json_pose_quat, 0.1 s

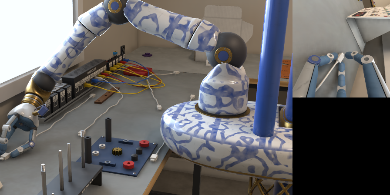R 610 266 19, 2 82 -57, 87 26 41, 24, tips 0 -19 146, 18 10 146, -17 11 146. Base. Camera -47 1205 527, 26 -92 -31, -96 -28 2
{"arm": {"position": [0.610, 0.266, 0.019], "rotation": [0.226, -0.453, -0.762, -0.404], "gripper": 0.024, "thumb": [0.000, -0.019, 0.146], "index": [0.018, 0.010, 0.146], "middle": [-0.017, 0.011, 0.146]}, "base": [0.000, 0.000, 0.000]}

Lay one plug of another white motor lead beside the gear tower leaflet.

{"arm": {"position": [0.611, 0.266, 0.016], "rotation": [0.225, -0.453, -0.763, -0.404], "gripper": 0.018, "thumb": [0.000, -0.017, 0.147], "index": [0.015, 0.009, 0.146], "middle": [-0.015, 0.009, 0.147]}}
